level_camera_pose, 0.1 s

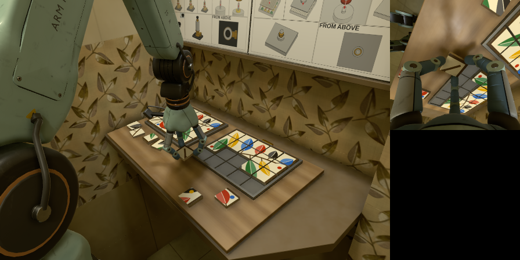R -69 428 612, -1 100 8, 71 -5 71, 45, tips 0 -30 146, 27 14 146, -28 16 146. Base. Camera 1294, -5 51 86, 100 9 0
R483607403499600508571495571045t500500500i500500500m500500500 B500500500

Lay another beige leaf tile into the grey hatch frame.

R486607405499600510538492592030t500509497i484494495m516493495
